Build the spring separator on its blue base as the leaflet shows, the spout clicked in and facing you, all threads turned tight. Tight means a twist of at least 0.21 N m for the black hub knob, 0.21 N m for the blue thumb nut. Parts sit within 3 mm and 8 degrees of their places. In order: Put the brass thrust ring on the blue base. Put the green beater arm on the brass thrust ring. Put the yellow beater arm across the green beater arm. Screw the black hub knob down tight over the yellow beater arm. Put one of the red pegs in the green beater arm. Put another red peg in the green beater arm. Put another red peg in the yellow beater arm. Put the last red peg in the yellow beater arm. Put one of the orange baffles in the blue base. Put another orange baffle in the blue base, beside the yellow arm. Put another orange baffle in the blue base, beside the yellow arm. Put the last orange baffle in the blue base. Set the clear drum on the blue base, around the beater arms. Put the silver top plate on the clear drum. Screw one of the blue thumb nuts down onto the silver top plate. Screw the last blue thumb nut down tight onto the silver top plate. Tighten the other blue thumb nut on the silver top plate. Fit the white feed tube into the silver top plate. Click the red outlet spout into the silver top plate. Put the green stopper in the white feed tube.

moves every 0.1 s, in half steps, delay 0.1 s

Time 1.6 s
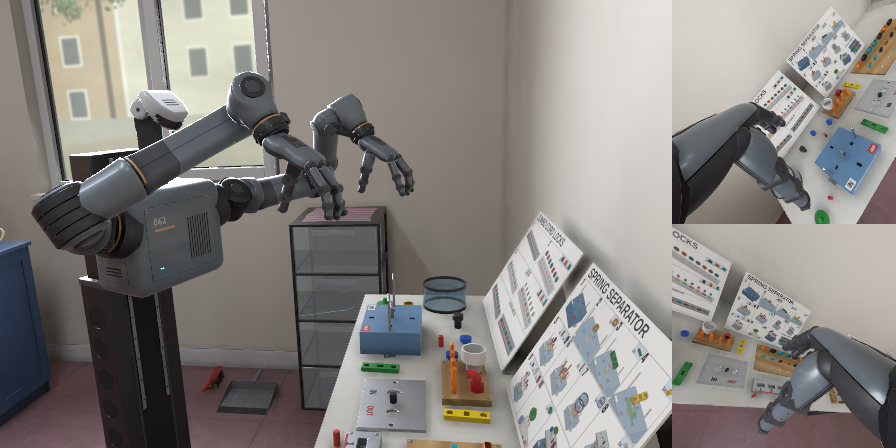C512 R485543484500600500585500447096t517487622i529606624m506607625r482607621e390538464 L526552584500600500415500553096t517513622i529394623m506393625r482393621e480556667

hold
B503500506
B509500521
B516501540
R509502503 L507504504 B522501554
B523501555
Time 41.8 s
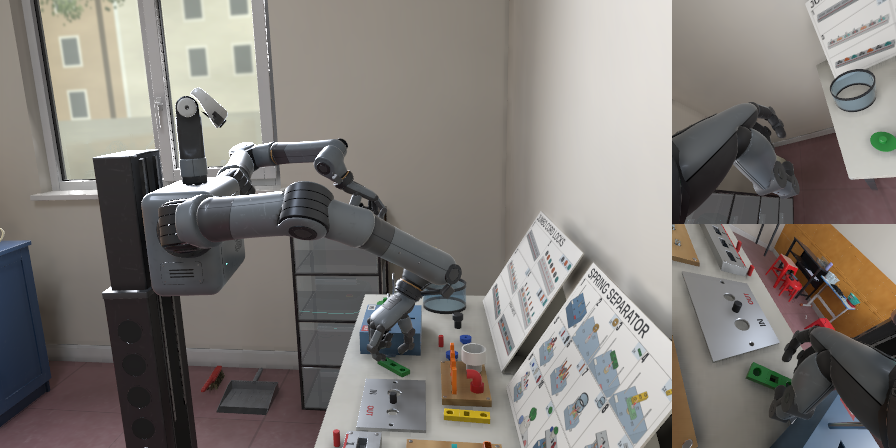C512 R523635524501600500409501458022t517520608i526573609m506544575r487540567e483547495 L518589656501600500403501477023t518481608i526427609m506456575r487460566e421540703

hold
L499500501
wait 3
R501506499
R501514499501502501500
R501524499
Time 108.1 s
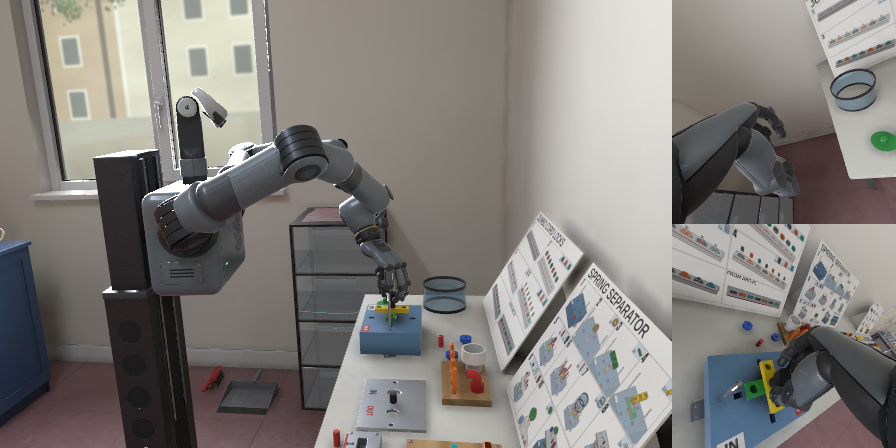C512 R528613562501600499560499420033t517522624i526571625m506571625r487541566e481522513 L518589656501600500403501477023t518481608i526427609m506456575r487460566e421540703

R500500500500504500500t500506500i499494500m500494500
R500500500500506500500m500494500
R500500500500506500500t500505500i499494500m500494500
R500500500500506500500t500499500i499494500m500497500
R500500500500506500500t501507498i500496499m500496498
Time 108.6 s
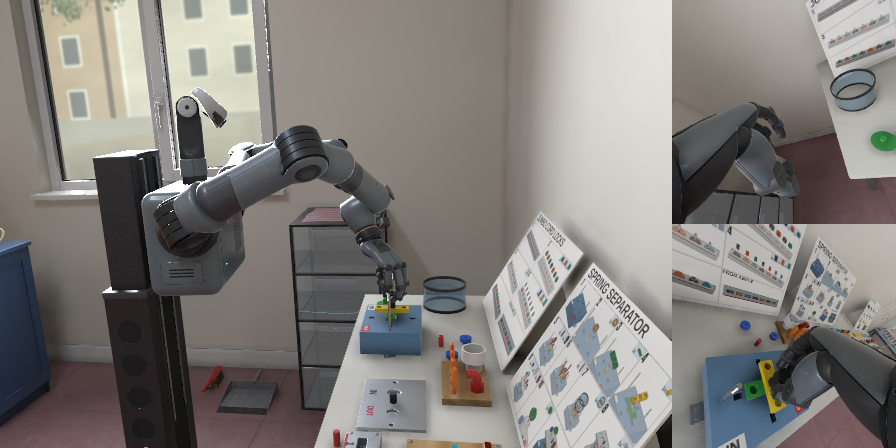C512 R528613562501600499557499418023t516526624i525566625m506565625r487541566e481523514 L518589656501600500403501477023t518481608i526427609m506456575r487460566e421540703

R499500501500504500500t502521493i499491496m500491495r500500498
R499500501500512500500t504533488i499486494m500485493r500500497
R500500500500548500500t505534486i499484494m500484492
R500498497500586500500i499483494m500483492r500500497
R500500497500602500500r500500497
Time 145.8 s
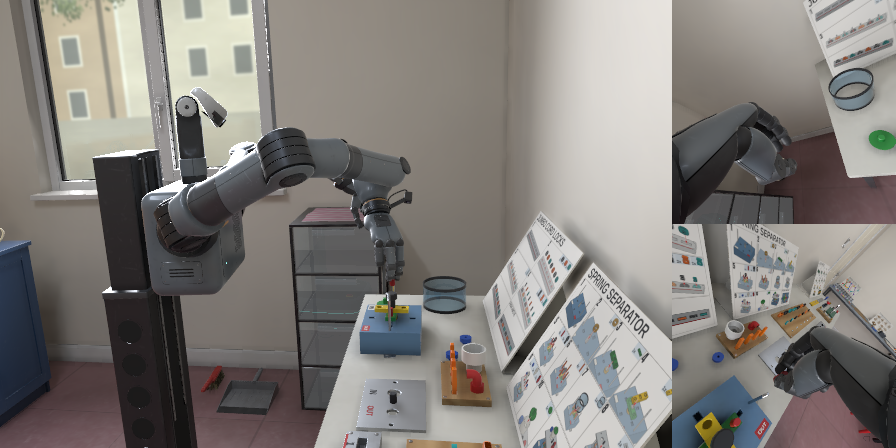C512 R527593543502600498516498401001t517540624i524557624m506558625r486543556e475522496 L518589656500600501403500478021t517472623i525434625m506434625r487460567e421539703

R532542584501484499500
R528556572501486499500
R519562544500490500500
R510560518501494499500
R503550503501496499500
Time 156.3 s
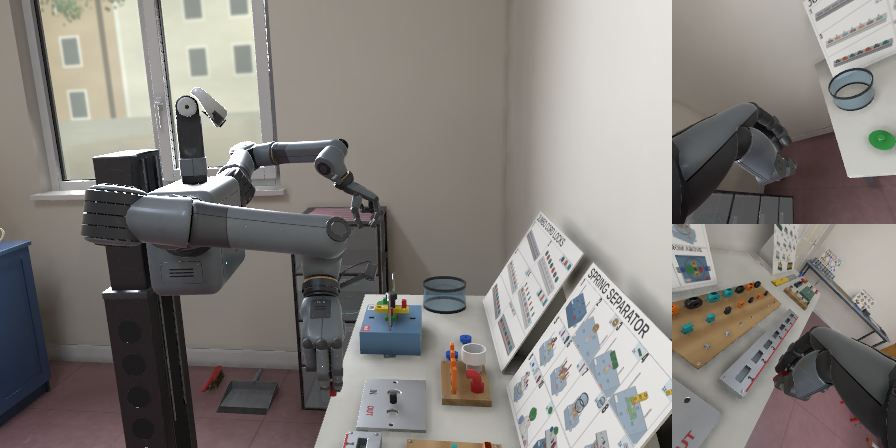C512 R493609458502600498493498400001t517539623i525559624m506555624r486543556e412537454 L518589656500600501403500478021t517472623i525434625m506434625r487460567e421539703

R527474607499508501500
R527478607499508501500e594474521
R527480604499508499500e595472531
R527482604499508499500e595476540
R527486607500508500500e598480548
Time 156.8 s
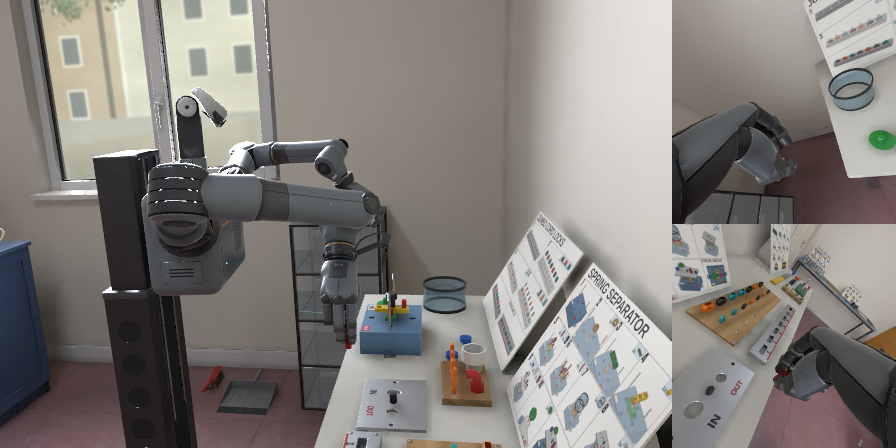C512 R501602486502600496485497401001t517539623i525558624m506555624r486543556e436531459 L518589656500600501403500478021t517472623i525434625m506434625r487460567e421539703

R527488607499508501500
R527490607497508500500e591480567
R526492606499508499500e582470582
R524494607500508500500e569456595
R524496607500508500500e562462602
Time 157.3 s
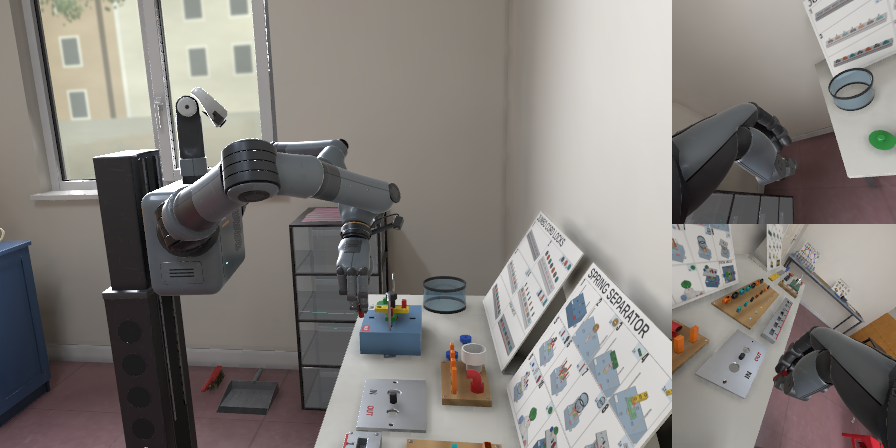C512 R508600516501600494477494403001t517539623i525558624m506555624r486543556e462525476 L518589656500600501403500478021t517472623i525434625m506434625r487460567e421539703

R526498606499506499500e554472605
R527502604500506497500e548490600
R527508604501506499500e545506597
R527512604500506500500e535506604
R526518603500506500500e530514604
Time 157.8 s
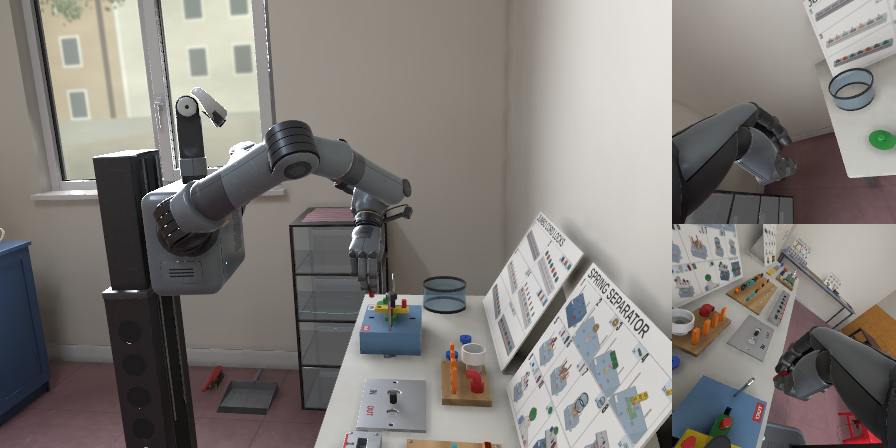C512 R515600545501600492471493405001t517539623i525558624m506555624r486543556e477520505 L518589656500600501403500478021t517472623i525434625m506434625r487460567e421539703

R523524597500504497500
R517538572501502499500
R512548542
R506544517501500499500
R501534504
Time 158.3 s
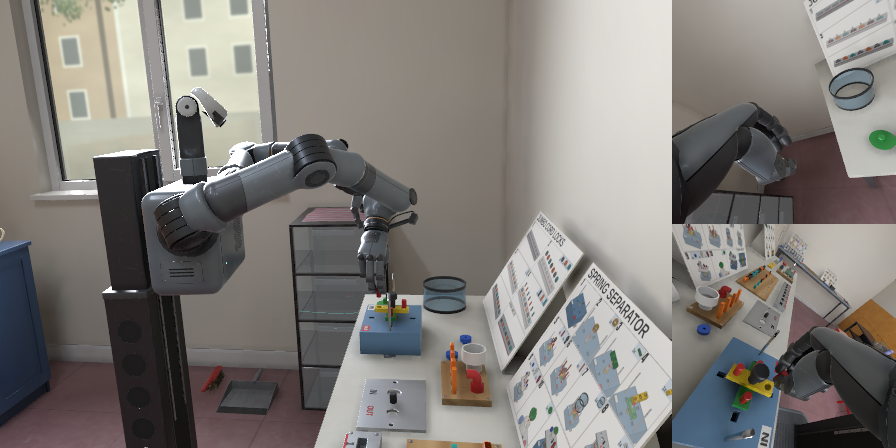C512 R520610565501600492468492406001t517539623i525558624m506555624r486543556e484528527 L518589656500600501403500478021t517472623i525434625m506434625r487460567e421539703

R500518500
hold
hold
hold
R500502497504500501500
R500504497506500503500
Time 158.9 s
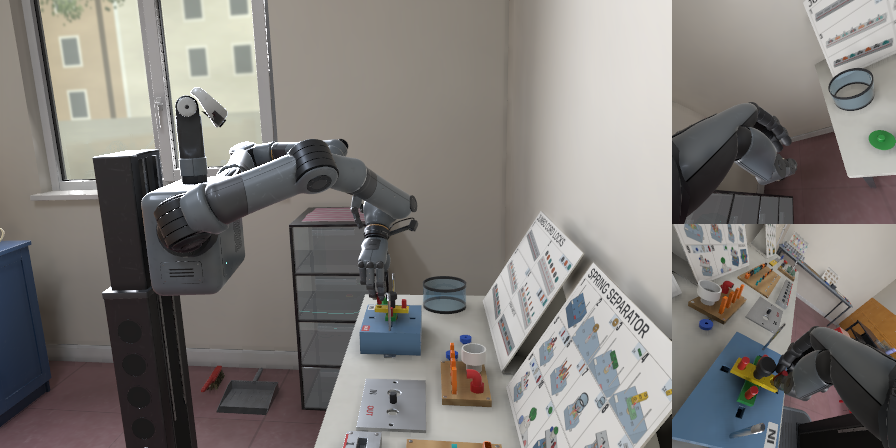C512 R521613565502600492468493406001t517539623i525558624m506555624r486543556e485530528 L518589656500600501403500478021t517472623i525434625m506434625r487460567e421539703

R500506497
R500508497
R500514500
R499518501
R500512500
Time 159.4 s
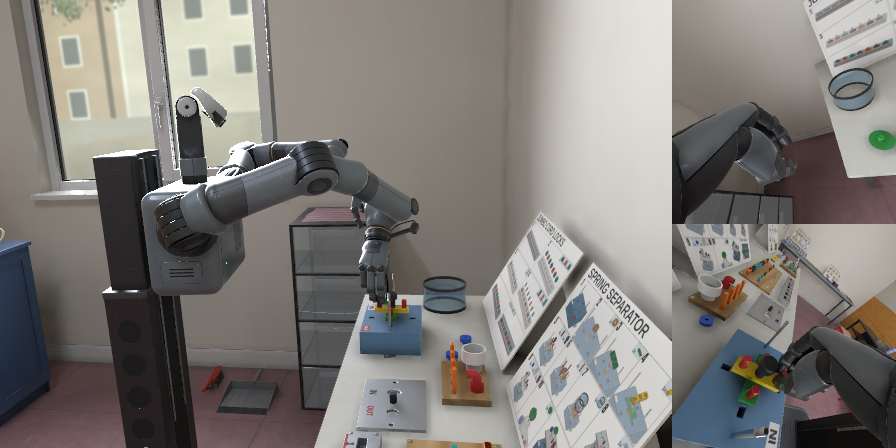C512 R521615564501600494468495405001t517539623i525558624m506555624r486543556e486532527 L518589656500600501403500478021t517472623i525434625m506434625r487460567e421539703

hold
hold
hold
Rt501508497i500495498m500496498
Rt500501500i500499500m500499500
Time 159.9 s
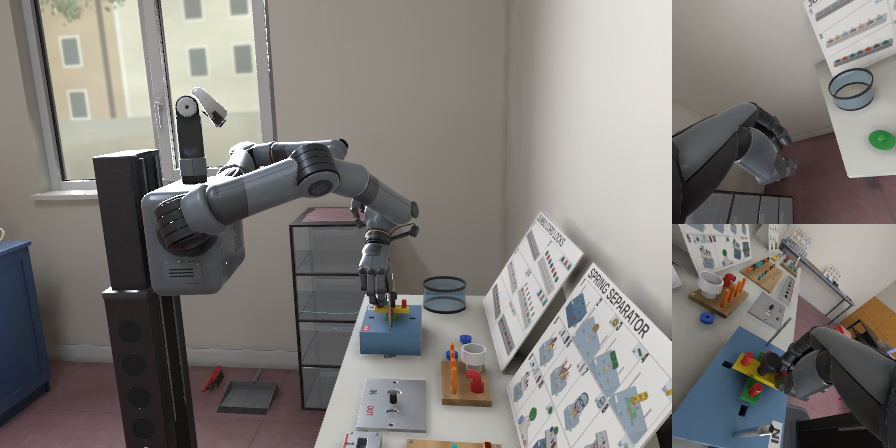C512 R521617564501600494468495405001t517539623i525558624m506555624r486543556e486532527 L518589656500600500403500478021t517472623i525434625m506434625r487460567e421539703

Rt500499500i500501500m500501500
Rt500499500i500502500m500502500
Rt500498500i500502500m500503500
Rt500498500i500503500m500503500
Rt500491500i501507500m500509500r500499504
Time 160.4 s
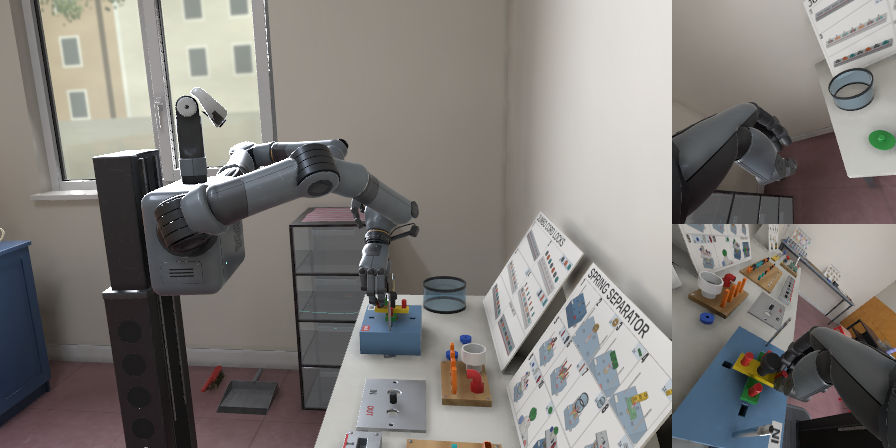C512 R521617564501600494468495405006t517537623i525561624m506557624r486543556e486532527 L518589656500600500403500478021t517472623i525434625m506434625r487460567e421539703

Rt500492500r500499505
Rt500494500i500503500m500505500r500499505
Ri500499500r500499505
Rr500499505
Rr500499504
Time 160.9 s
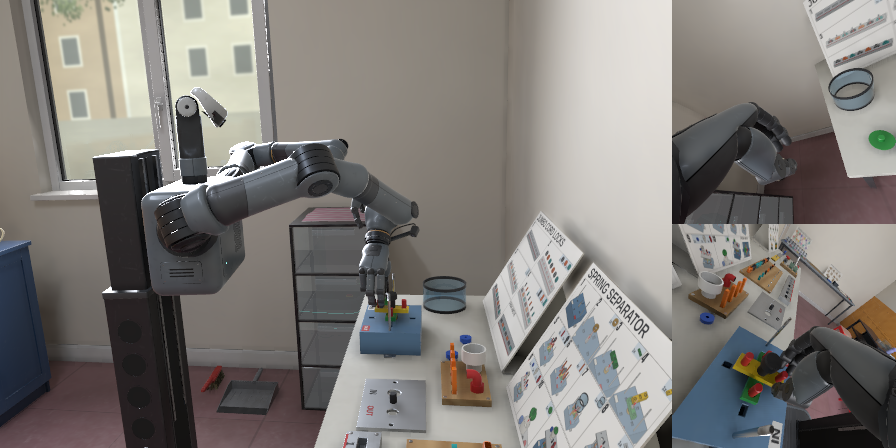C512 R521617564501600494468495405021t516528623i525566624m506566624r487541562e486532527 L518589656500600501403500478021t517472623i525434625m506434625r487460567e421539703

hold
hold
R500482500
R500460500
R500446500
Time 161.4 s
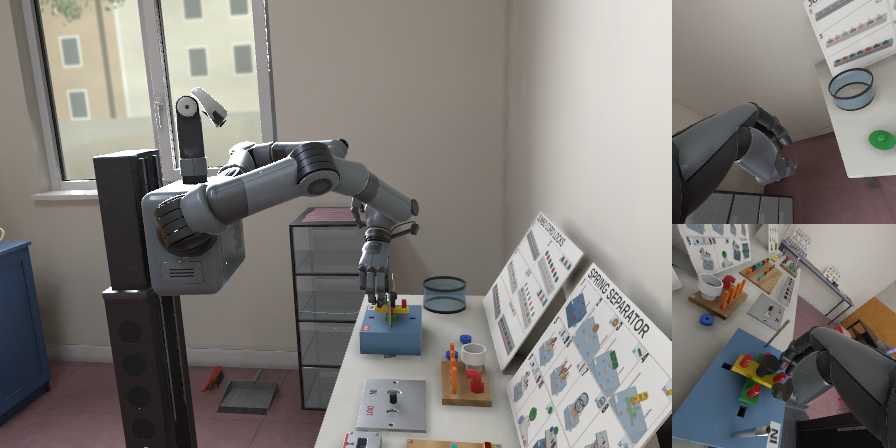C512 R521614564501600494468495405021t516528623i525565624m506566624r487540566e486532527 L518589656500600500403500478021t517472623i525434625m506434625r487460567e421539703

R499440499
R499450499
R500466500
R500484500
hold
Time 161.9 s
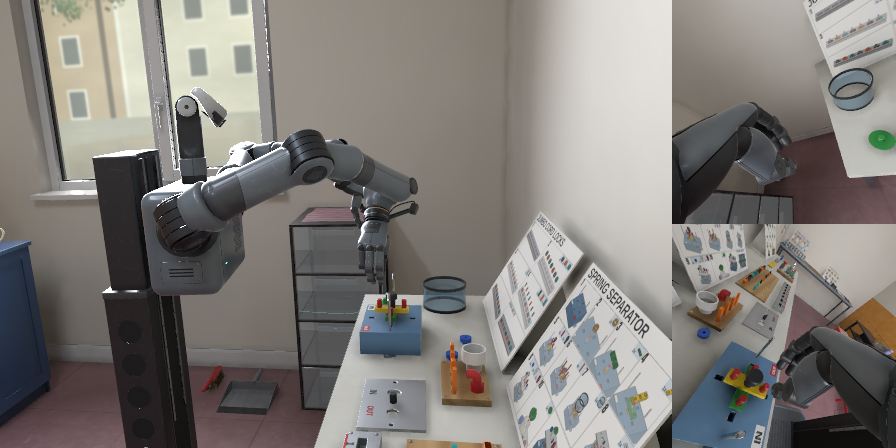C512 R520602564501600494468495405021t516528623i525565624m506566624r487540566e483525525 L518589656500600501403500478021t517472623i525434625m506434625r487460567e421539703

R500500500
hold
Ri500501500
Rt500495501i500506502m500497498
Rt500483502i502519503m500485487
Rt500470501i503531501m500480470
Rt501469499i503531498m500482461
Rt500475496i502521496m500492469
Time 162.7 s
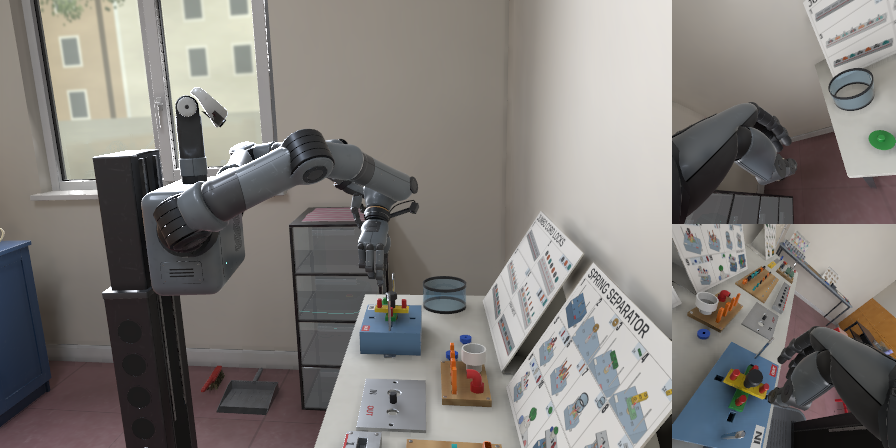C512 R520602564501600494468495405039t516512626i527585628m506551609r487540566e483525525 L518589656500600501403500478021t517472623i525434625m506434625r487460567e421539703

R500500500m500499482
Rt500494498m500501492
Rm500501496
Rt500502501i500501500
R500490497t500511502i499495501e493486504
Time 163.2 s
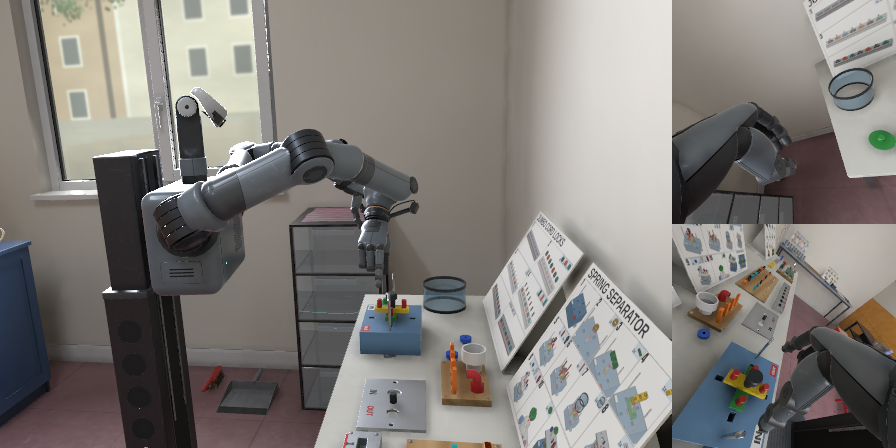C512 R521602564501600494468495405069t517488622i529603625m506544576r487540566e483525525 L518589656500600501403500478021t517472623i525434625m506434625r487460567e421539703

R503476494500496500500t500517502i499489501e485468507
R511464480500488500500i499487500e480462495
R522460460501482501500t500510499i499491499
R530466443501476501500t500509499i499491499
R536476432501468501500t500512500i499488500
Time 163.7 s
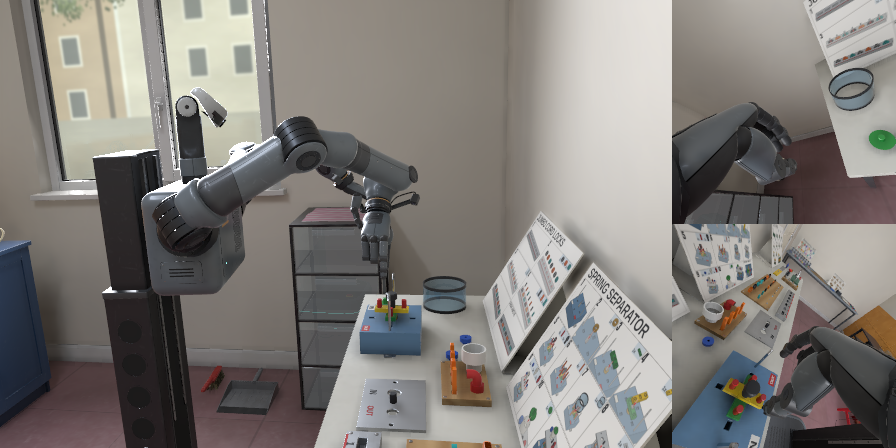C512 R523595560501600495476495403045t517505624i527589625m506544575r487540566e480518523 L518589656500600500403500478021t517472623i525434625m506434625r487460567e421539703

R540486427500464503500t500513500i499487500
R540492427500462503500t500510500i499488500
R540498427500458500500t500507500i499488500
R540504427501456501500t500506500i499488500
R540510427501456501500t500508500i499489500
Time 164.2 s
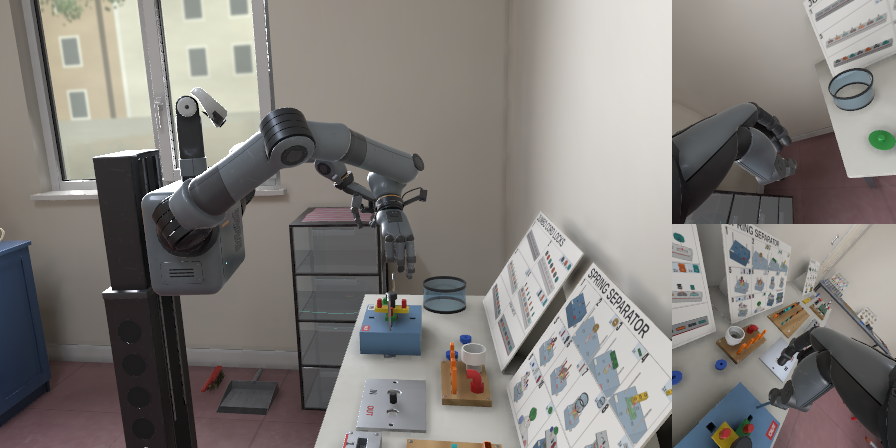C512 R534591541501600496510496401021t517521624i526571625m506544575r487540566e474514508 L518589656500600500403500478021t517472623i525434625m506434625r487460567e421539703

R540516427503456500500t500510500i500495500
R539522429503458500500t500501499i500497499
R539528432501458501500t500507498i499491497m500500498r500500499
R536536434501460501500t500503500i500499500m500499500r500500501
R534542439503462500500t501506499i500496499m500500499r500500499
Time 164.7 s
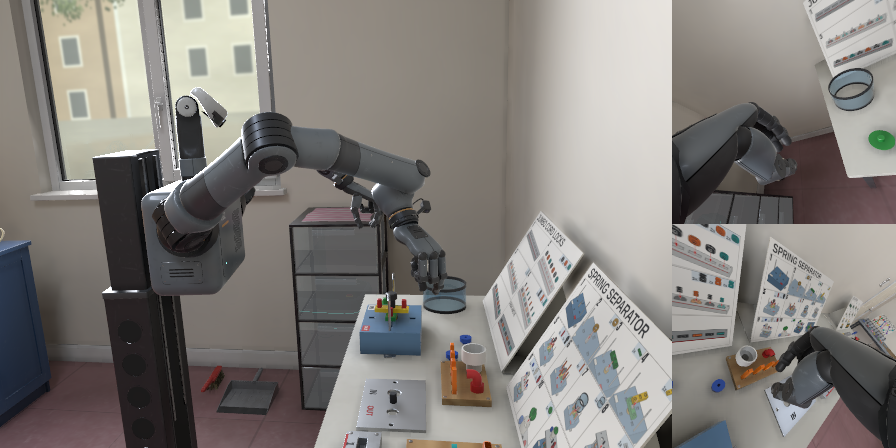C512 R544596521500600498550498413006t517529623i525559624m506544575r487540566e468516491 L518589656500600500403500478021t517472623i525434625m506434625r487460567e421539703

R530552446504464499500t501510497i499492497m500500497r500500497
R525560454503468500500t500499501i500502501m500500501r500500501
R517562469503476500500t500502500i500499500m500499500r500500501
R511558483503484500500t499495502i500508503m500500502r500500502
R506546494501490499500
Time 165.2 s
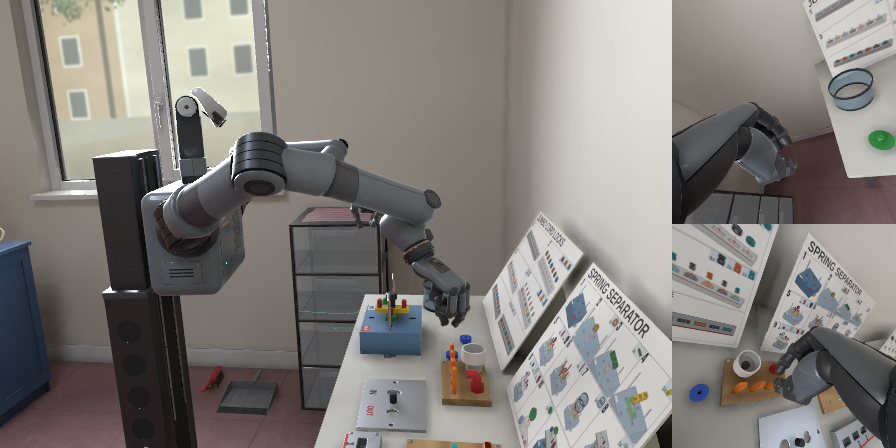C512 R552610508500600500574500433000t517535623i524556624m506543574r487540566e466524481 L518589656500600501403500478021t517472623i525434625m506434625r487460567e421539703

R501532499
R499518501i500501500
Rt500499500
hold
R500500500
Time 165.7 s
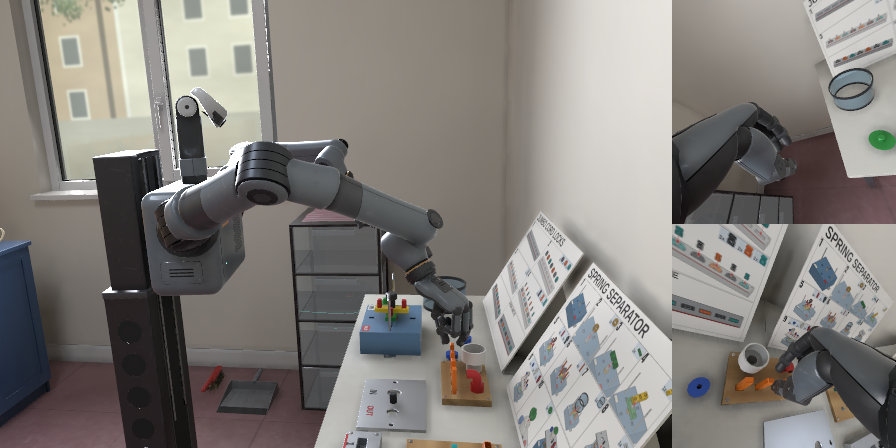C512 R553618507501600500577500436003t517532623i525560625m506544575r487540566e467527480 L518589656500600501403500478021t517472623i525434625m506434625r487460567e421539703

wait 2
R500506500
R500512500
R500520500501500499500
R500526500
R500526500
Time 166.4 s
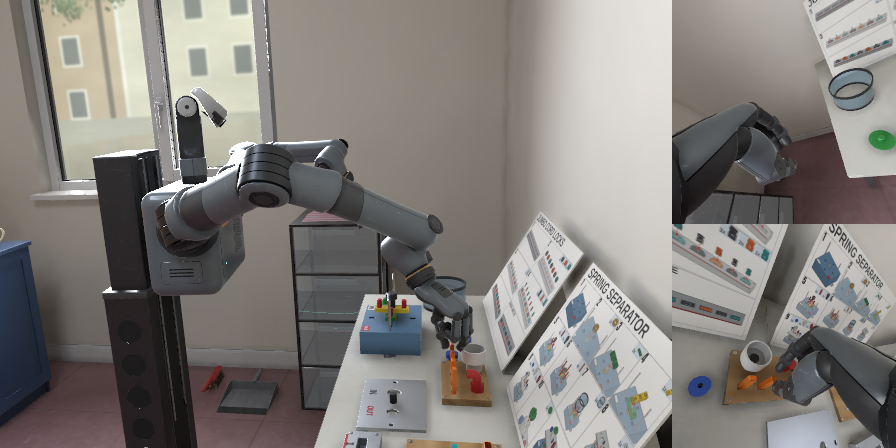C512 R553622507501600501577500436004t517532623i525560625m506544575r487540566e468528481 L518589656500600501403500478021t517472623i525434625m506434625r487460567e421539703

R500520500
R500510500
hold
hold
Rt500502500i500497500
R500500500t500504500i499495500
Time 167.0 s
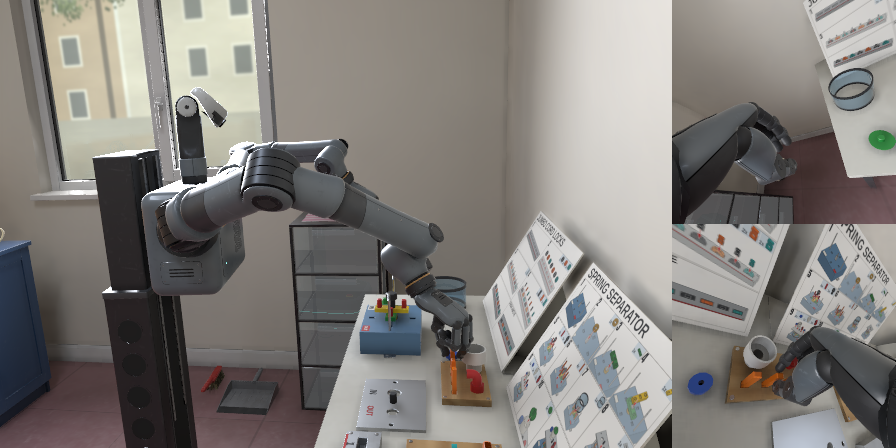C512 R553625507501600501577500436004t517532623i525560625m506544575r487540566e470530481 L518589656500600501403500478021t517472623i525434625m506434625r487460567e421539703

Rt500504500
Rt500504500i499495500
Rt501500500i500498500
Rt501505498i500493497m500500499r500500499
Rt501511496i499489495m500500497r500500497
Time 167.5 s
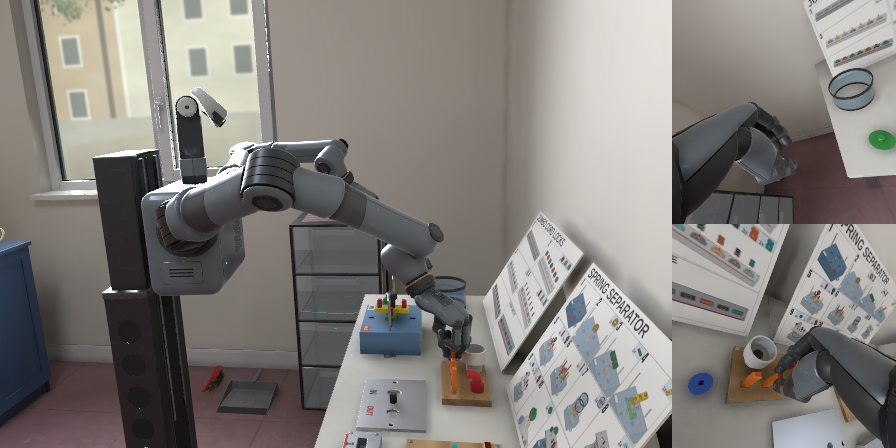C512 R553625507501600501577500436000t517535624i524556625m506544575r487540566e470530481 L518589656500600501403500478021t517472623i525434625m506434625r487460567e421539703

Rt501514495i499487494
Rm500500497r500500497
Rt503513496m500500497r500500497
Rm500500497
Rm500500497r500500497
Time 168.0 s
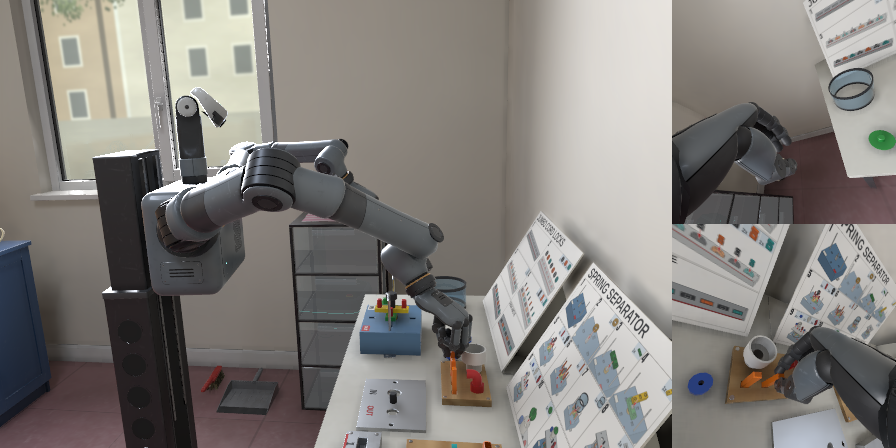C512 R553625507501600501577500436000t515537623i524554624m506544570r487540562e470530481 L518589656500600501403500478021t517472623i525434625m506434625r487460567e421539703

hold
R500496500m500500497r500501497
R500480500
R499460501m500500497r500501498e487480499
R496440507e482470499
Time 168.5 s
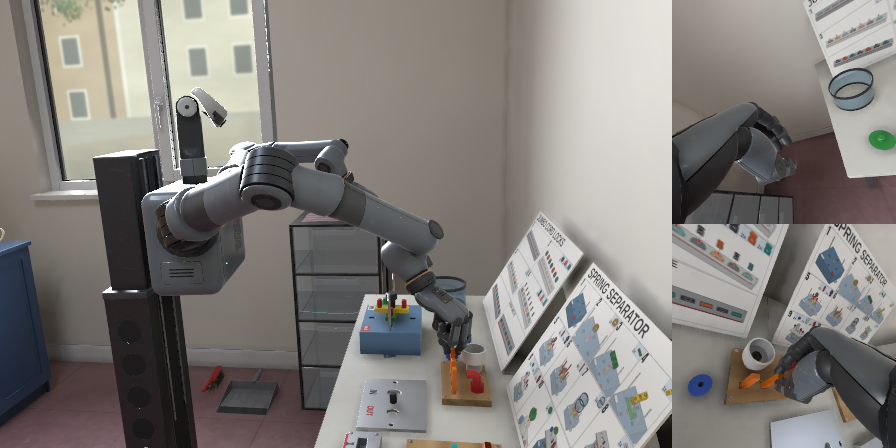C512 R553622507501600501577500436000t515537623i524554624m506544566r487541558e469529481 L518589656500600501403500478021t517472623i525434625m506434625r487460567e421539703

R492424517
R485418538m500501499r500501499
R478422557
R474432573497500500500
R472444584
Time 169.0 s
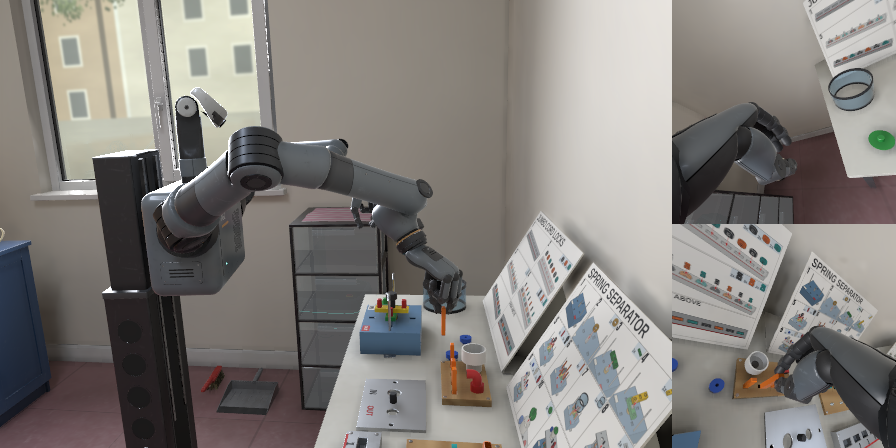C512 R549602516502600501577499436000t515537623i524554624m506545564r486542557e464521481 L518589656500600501403500478021t517472623i525434625m506434625r487460567e421539703

R469456590
R465464594500500500500e511470544
R465474594
R465482597499500499500
R465490600
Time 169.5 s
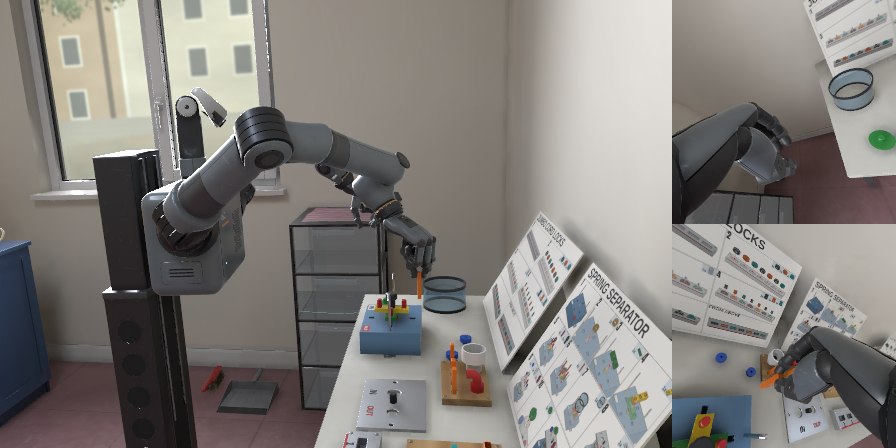C512 R540592542502600500577498436000t515537623i524554624m506545564r486542556e466513492 L518589656500600501403500478021t517472623i525434625m506434625r487460567e421539703

R465496600
R465508597t505513496
R466520592501500499500e521498573
R471536575
R480546555
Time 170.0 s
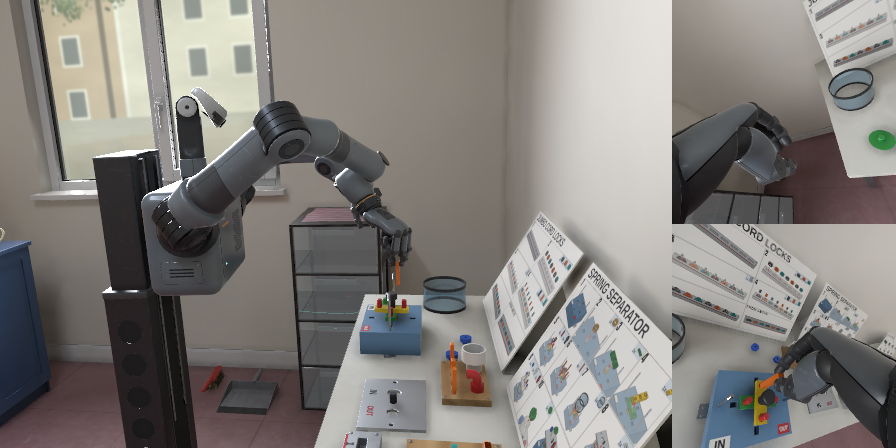C512 R531594568503600499577497436000t516537623i524554624m506545564r486542556e473511510 L518589656500600501403500478021t517472623i525434625m506434625r487460567e421539703

R489544528500498500500
R497534509
R499520499
hold
hold
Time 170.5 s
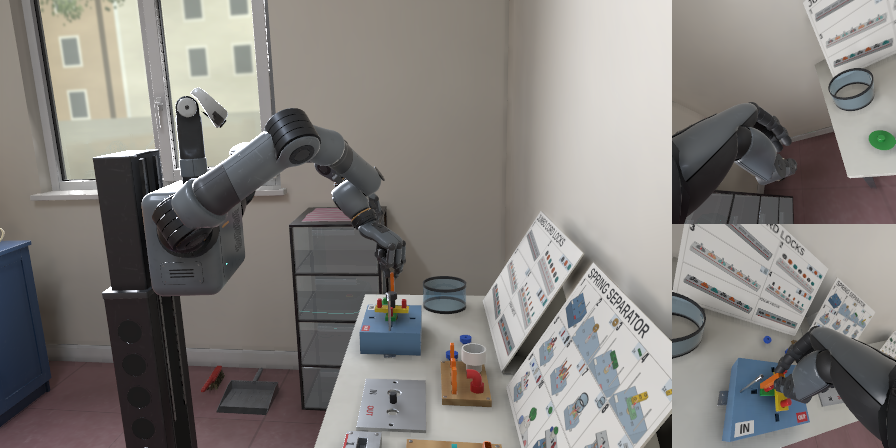C512 R529603573503600499577497437000t516537623i524554624m506545564r486542556e477514518 L518589656500600501403500478021t517472623i525434625m506434625r487460567e421540703

hold
R501502499501502501500
R503506497
R501512499
R500516500
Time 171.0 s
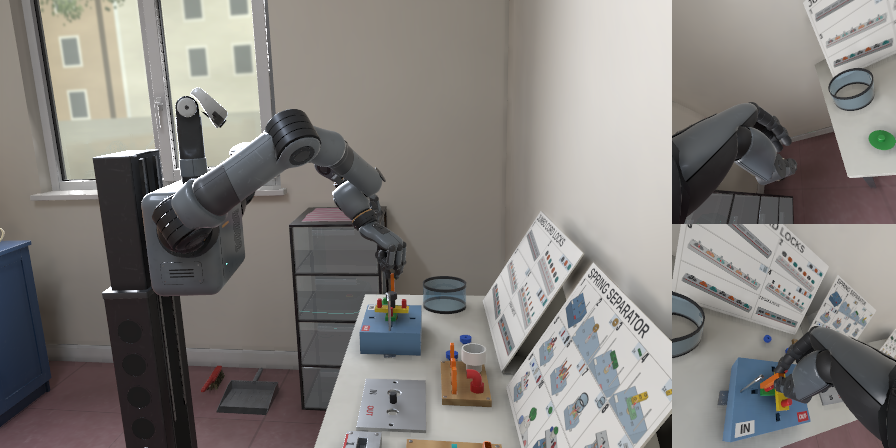C512 R529604573503600500577498436000t516537623i524554624m506545564r486542556e477515517 L518589656500600501403500478021t517472623i525434625m506434625r487460567e421540703

R500524500
R500532500
R500530500
R500524500
R500522500
